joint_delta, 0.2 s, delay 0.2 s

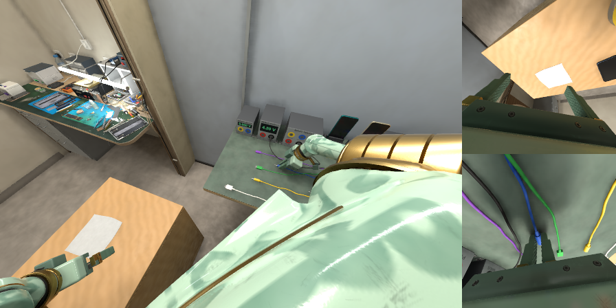R joints -34 53 15 89 94 -55 -38, 272 -525 20, 36 20 -91, -49 87 0, 10. L joints -1 24 -11 131 59 -116 53, 373 239 144, 40 -9 -91, 19 98 -1, 110. Torso joints 429. Base. Head -40 51. Camera 97 -49 660, 48 -40 -78, -64 -77 0

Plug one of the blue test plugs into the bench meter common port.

R362538646651463481726490 L502500500501503496502500 T499 B500500500
